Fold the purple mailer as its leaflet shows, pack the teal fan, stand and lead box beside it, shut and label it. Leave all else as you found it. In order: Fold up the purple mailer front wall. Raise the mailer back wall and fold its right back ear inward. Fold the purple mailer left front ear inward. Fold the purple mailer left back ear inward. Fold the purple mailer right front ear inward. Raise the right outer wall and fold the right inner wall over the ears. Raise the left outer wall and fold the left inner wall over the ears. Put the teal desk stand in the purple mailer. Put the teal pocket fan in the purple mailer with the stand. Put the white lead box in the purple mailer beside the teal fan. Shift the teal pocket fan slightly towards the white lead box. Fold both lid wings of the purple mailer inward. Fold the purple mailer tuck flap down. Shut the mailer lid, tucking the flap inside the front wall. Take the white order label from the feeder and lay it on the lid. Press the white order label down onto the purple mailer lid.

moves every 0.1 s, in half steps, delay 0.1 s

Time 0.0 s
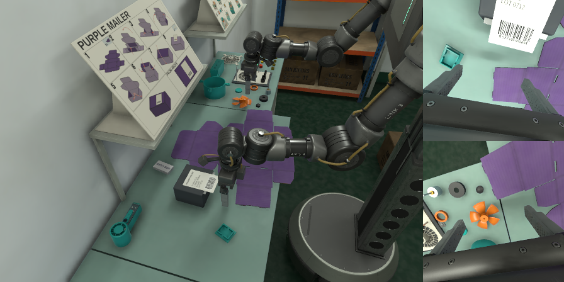C542 R536677534500600500468500405110e612630520 L507689391500600500532500595110e584638388

hold
B499500505
B496500518
L501500498 B492500537
R501498496 L503500495 B488499554
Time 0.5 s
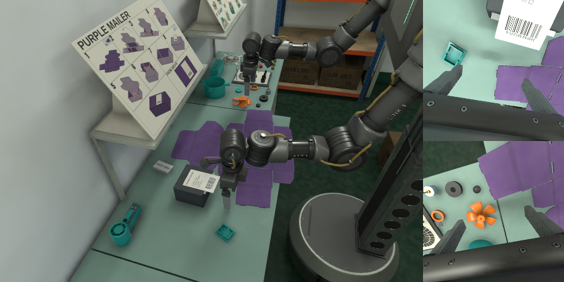C542 R534677530500600500471500404110e611630519 L509689387500600500529500596110e586638387

R500496493 B485499565
L504500493 B484499569
R502498497 B484499566
B486499559
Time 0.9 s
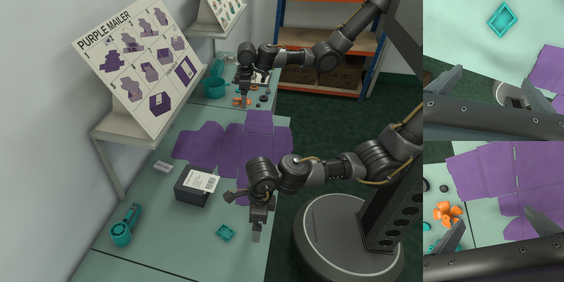C542 R526677503500600500489500401110e604630508 L528689358500600500511500599110e602638374

B490500545
R499502504 L498498503 B494500527
R498502506 L495500504
R498502506 L494500505
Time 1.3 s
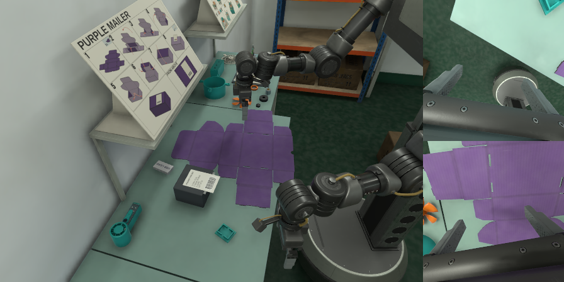C542 R524677486500600500500500400110e600630499 L543688342500600500500500600110e617638365

hold
hold
hold
hold
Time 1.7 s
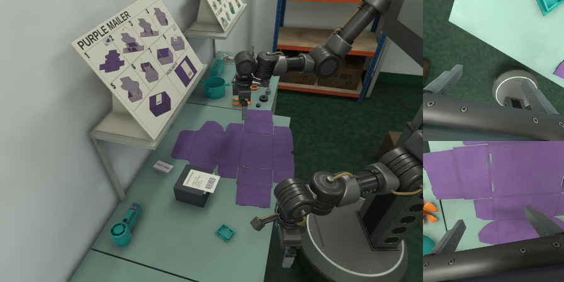C542 R524677488500600500500500400110e600630499 L542689344500600500500500600110e616638365

hold
hold
hold
hold
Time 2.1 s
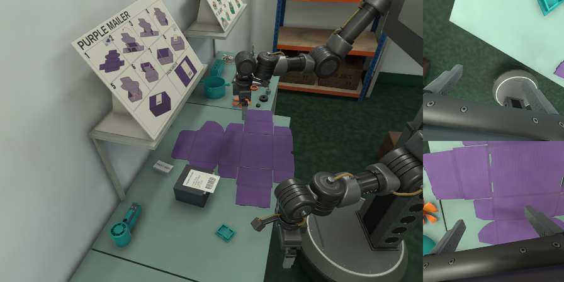C542 R524677487500600500500500400110e600630499 L542689343500600500500500600110e616638365

R497500498502498501500
R491500496505496506500
R481502492509492511500
R476504486512488515500
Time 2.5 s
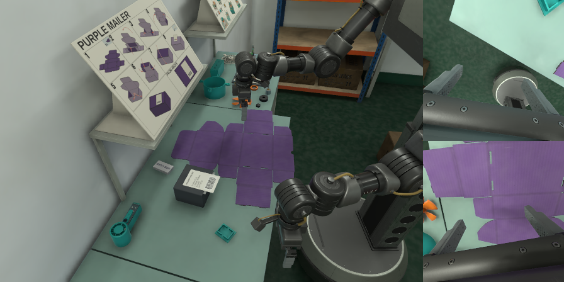C542 R523677487497600502502503400110e600630499 L542689343500600500500500600110e616638365

R470504480515482520500
R463504473518478524500
R458506462517472528500
R454506450516466533500e489494519
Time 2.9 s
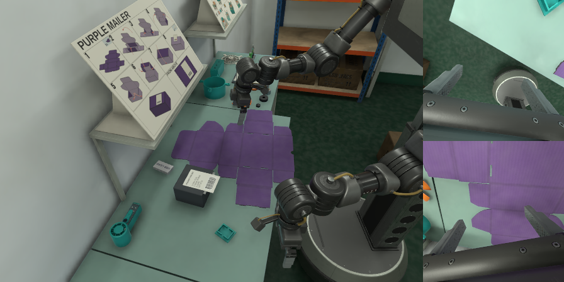C542 R516678482482598512513515402110e599629501 L542688343500600500500500600110e616638365

R453504437514460536500e486492527
R449498422510454538500e476484528
R445488407505446542500e469476525
R447482394501440542500e460466526
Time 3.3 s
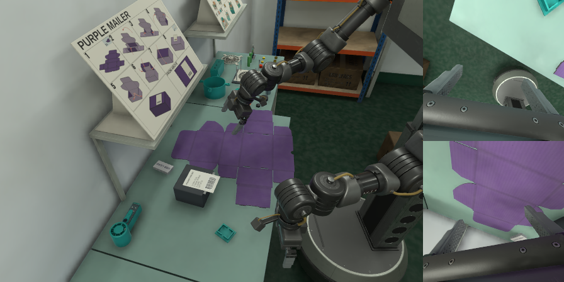C542 R506679469455589512535530411110e596627505 L542688343500600500500500600110e617638365

R455478388495432535500e452456528
R472482392493428529500e444448529
R492492408492428516500e441440533
R517508436493432503500e444436532
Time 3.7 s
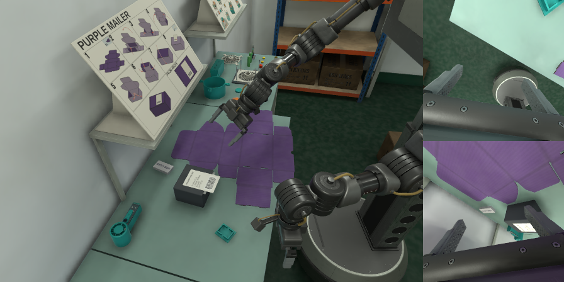C542 R498675447436575485563540433110e586619510 L542689343500600500500500600110e617638365

R534522468497436491500e449432533
R548534504501444481500e453432533
R556540535504452473500e457434531
R555538564508462467500e463436530
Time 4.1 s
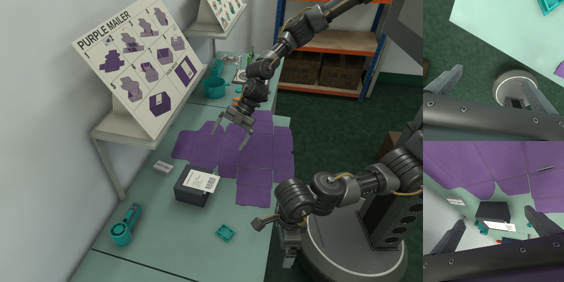C542 R505680443453579461587534464110e576606516 L542689343500600500500500600110e617638365

R552532584512472465500e468438526
R546524592512482465500e473444523
R540514590512490467500e479450520
R533506583512494472500e482456516
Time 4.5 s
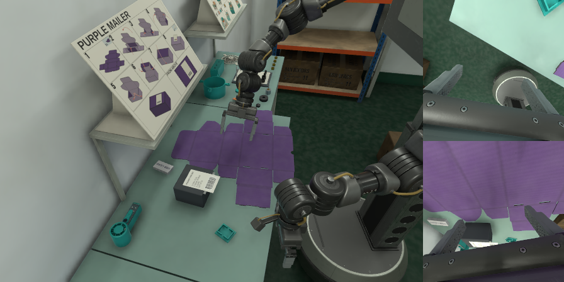C542 R515687459479589460597514482110e570594522 L542689343500600500500500600110e617638365

R526500568510496475500e488466511
R519500554508500481500e493480507
R512498532505500489500e495486504
hold
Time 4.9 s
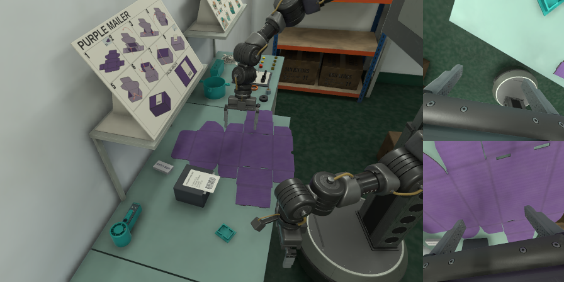C542 R520687472494594466599501484110e568588525 L542688343500600500500500600110e616638365

hold
R501500498
hold
hold
hold
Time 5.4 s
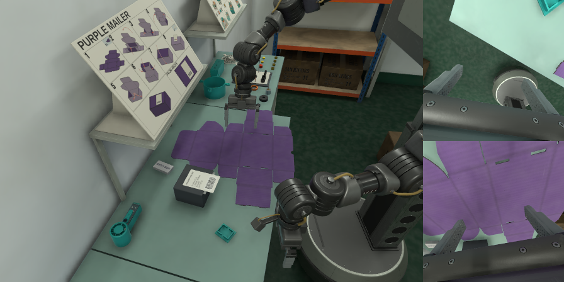C542 R521687472495594466599500484110e567587525 L542689343500600500500500600110e616638365

L493498503499502502500
L483494508497504505500
L468490515492506509500
L456484526489508512500
L444480537488510518500
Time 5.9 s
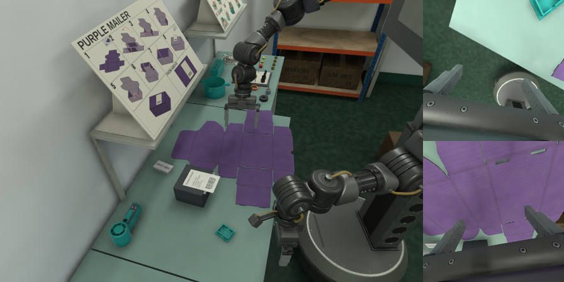C542 R521687472495594466599500484110e567587525 L539688345497600498502503600110e616638365

L433474549487514523500
L423470564486518527500
L419468580490522529500e481490497
L421468601492524533500e480490494
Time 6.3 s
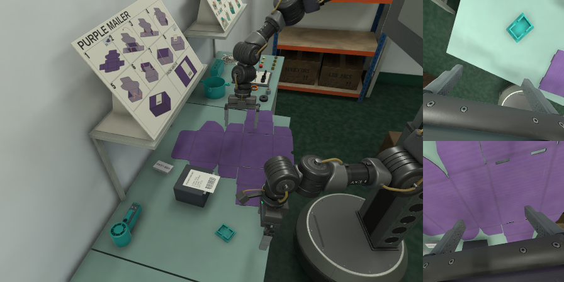C542 R521687472495594466599500484110e567587525 L526683354482598489510513599110e613637365

L427466622496528534500e480488494
L439470647502534536500e479488498
L457474667507538532500e479488498
L485486683514542526500e479490498
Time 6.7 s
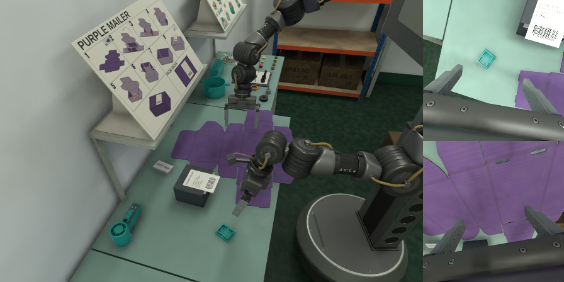C542 R520687472495594466599500484110e567587525 L511676378458591491525521595110e608634364

L515498692518546520500e479488498
L546510696521550512500e479486495
L567502700523554506500e469480503
L576478709518558505500e450472520
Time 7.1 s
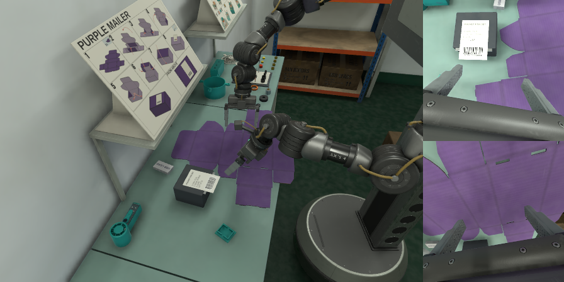C542 R520687472495594466599500484110e567587525 L512675415446583515550517585110e604631363

L583458709514562505500e438460535
L598460690508562503500e433452539
L614474660503562499500e434448540
L625492621496560495500e438446538
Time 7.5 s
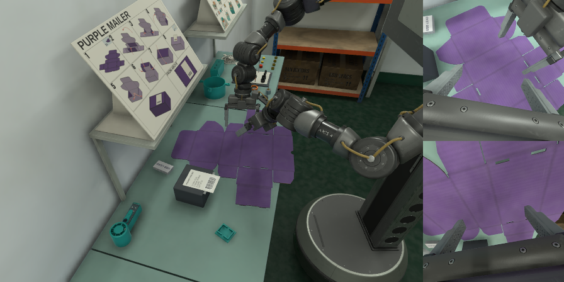C542 R520687472495594466599500484110e567587525 L529670455455579542579512560110e593624369

L630510583491556492500e442444536
L626524547483552489500e446444533
L616536514476548489500e451444532
L602542485472542488500e455444530
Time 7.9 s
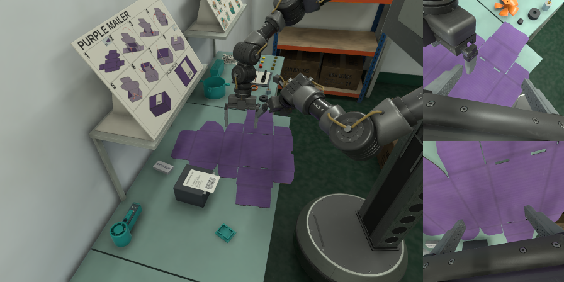C542 R521687472495594466599500484110e567587525 L554671473477583551596511526110e582614375

L586546459468534490500e460444526
L570544439468530490500e464448524
L552540427467524492500e471452521
L538534419467520492500e474456521
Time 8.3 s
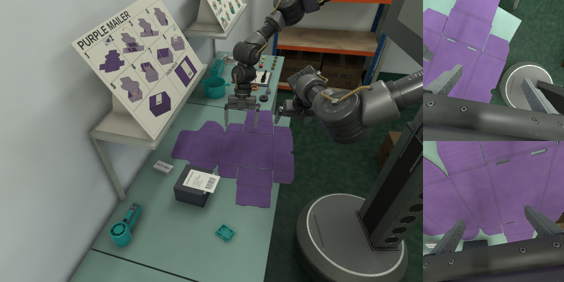C542 R521687473495594466599500484110e567587525 L572680467494593536600507499110e574603381

L527528421467516495500e479460520
L516522426471512497500e482466516
L508516438477508499500e485470514
L504512447481504499500e489476509
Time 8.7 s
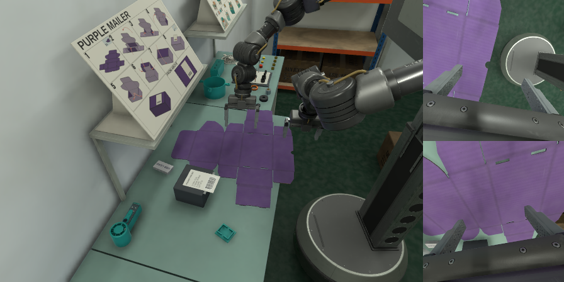C542 R520687472495594466599500484110e567587525 L578686451500599516599502487110e569596384

L501506462487502498500e493484507
L501504477491502499500e497492505
hold
hold
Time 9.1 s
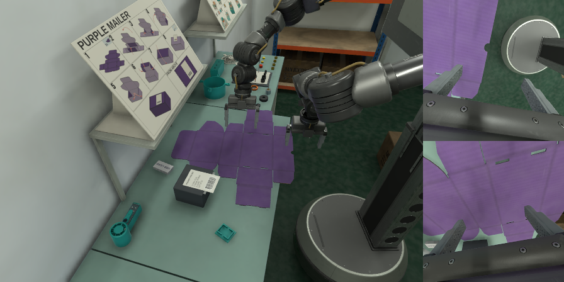C542 R521687472495594466599500484110e567587525 L578688443501600506599500484110e568592385

hold
hold
L500498500
Re499502504 Le497502501
R500498500e499504509 L500498500e496504499
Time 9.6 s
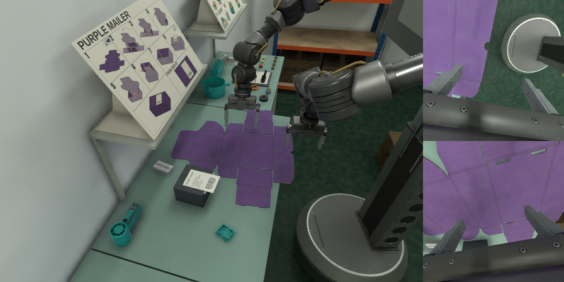C542 R521687472495594466599500484110e567587525 L578688443501600505599500484110e568592385

Re495508514 Le494508498
Re496510517 L500498500e491512499
Re495514518 Le489514498
Re495514518 Le489514498
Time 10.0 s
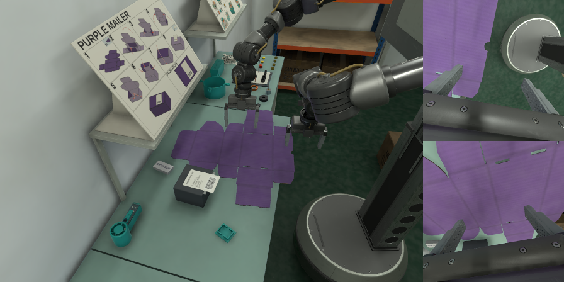C542 R521687472494594466599500484110e567588527 L578688443501600505599500484110e567594385

Re495514518 Le488514499
Re496516517 Le488516499
Re496518517 Le490516500
Re497516512 Le491514499
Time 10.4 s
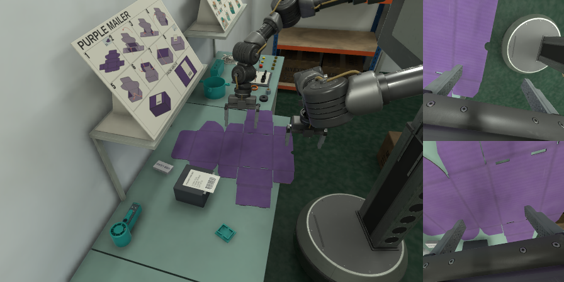C542 R521687473494594466599500484110e566591531 L578688443501600505599500484110e564597384

Re498514511 Le493512500
R500500500e497510508 Le494510501
Re498510506 L500502500e496508502
Le497506501
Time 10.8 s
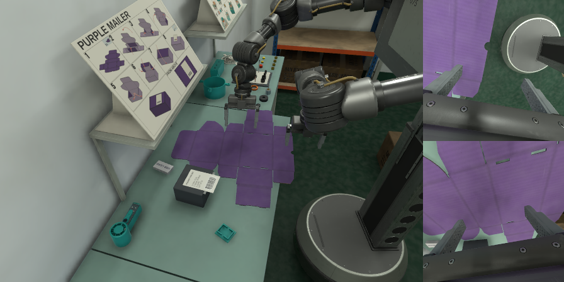C542 R520687472494594466599500484110e565594534 L578688443501600505599500484110e563599384

hold
hold
hold
hold
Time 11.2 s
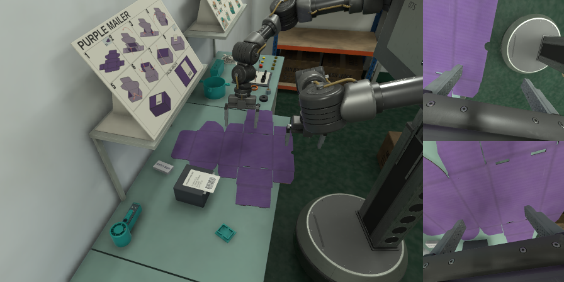C542 R521687473495594466599500484110e565595534 L578688443501600505599500484110e562600384

R497524491500500500493 L500514500497500501477e499494509
R492548483500500500486 L501526503497500501460e499492519
R491562477 L499532504497500501460e503500521
R490560479500500500487 L497532505497500501460
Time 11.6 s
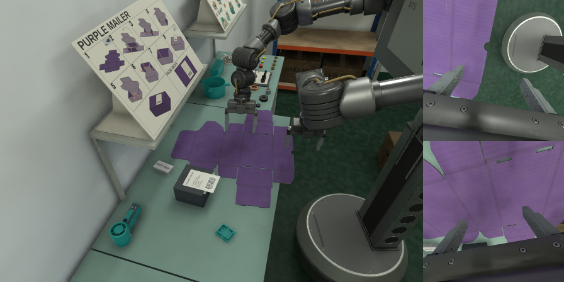C542 R520693470495594466599500484097e565598531 L578691443501600504599500484097e562599386

R490556479 L498534503497500501460
R492552483 L498534503497500501460
R495536489 L499532504497500501460
R498524496 L499532504497500501460
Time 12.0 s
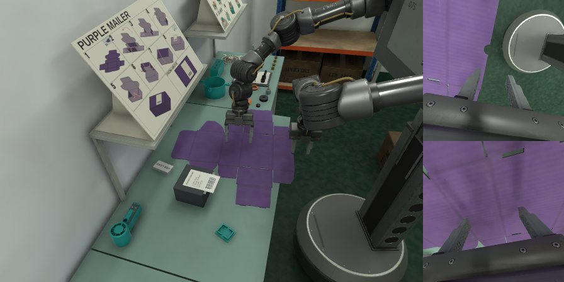C542 R518704466495594466599500484090e565605521 L577698444501600502599500484039e564602389

R500516500 L498530503497500501468
R502516501 L498530503
R500514500 L498522503499500502500
R500512500 L499516502
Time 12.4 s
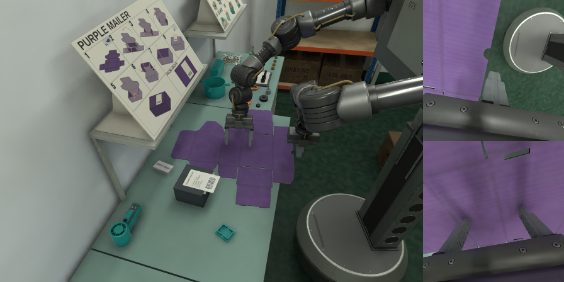C542 R518707466495594466599500484090e566608518 L577704445500600500599500484000e566606392

R500510500 L497510501
L497510501
hold
hold
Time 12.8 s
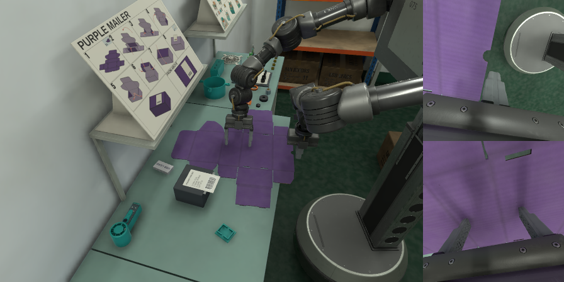C542 R518707466495594466599500484090e566609517 L577706445500600500599500484000e566608392

hold
L498500499
hold
L497500498
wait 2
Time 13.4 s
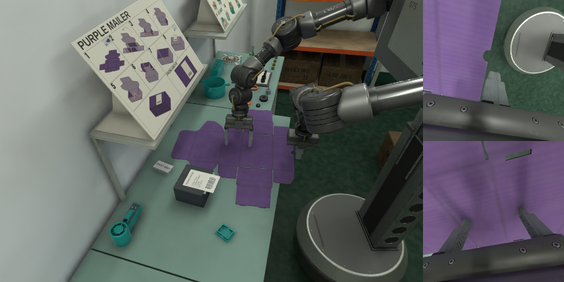C542 R518707466495594466599500484090e566609517 L577706445500600500599500484000e566608392

L497502501
hold
hold
R500516500 L497506501
R498522499 L496510499
